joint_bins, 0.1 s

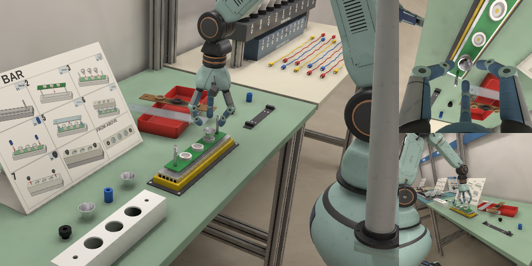R joints 3 9 121 0 41 -2, 379 -18 108, 1 0 -100, 100 -1 1, 48, tips 0 -32 146, 28 16 146, -27 16 146. Torso joints 256. Base. Camera -145 1024 647, 42 -79 -45, -87 -49 5

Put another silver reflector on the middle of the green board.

123 126 123 127 135 134 86 128 128 128 128 128 128 128 128 128 128 128 128 128
